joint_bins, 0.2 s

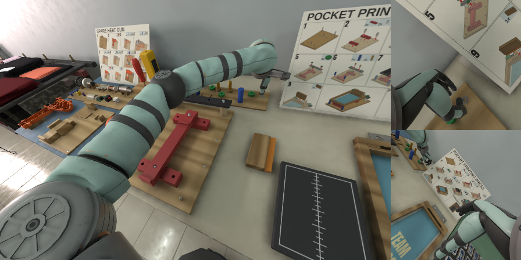R joints 108 91 -62 106 124 -89 51, 540 -273 1085, 0 0 -100, 94 34 0, 81, tips 13 -10 103, 18 89 104, 3 90 105. L joints 99 43 -75 57 86 -72 67, 756 172 881, 0 0 -100, -100 -9 0, 10, tips 14 -23 91, 14 -55 91, 5 -37 62. Torso joints 144. Base. Head 36 35. Camera 202 51 1252, 49 49 -72, 57 -81 -16

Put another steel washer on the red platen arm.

128 128 128 128 128 128 128 255 128 128 128 128 128 128 128 128 128 124 128 127 129 123 133 129 32 128 128 128 128 128 128 128 128 128 128 128 128 128 128 128
